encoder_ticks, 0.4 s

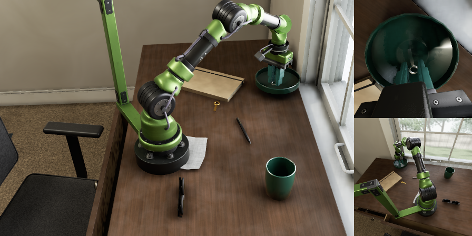R joints 1 49 19 76 -36 69 -15, 511 95 44, -1 0 -100, 29 -96 0, 21. Camera -398 -963 950, 34 71 -61, 88 -47 -7
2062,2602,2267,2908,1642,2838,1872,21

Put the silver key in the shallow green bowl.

2059,2622,2261,2918,1646,2792,1895,32
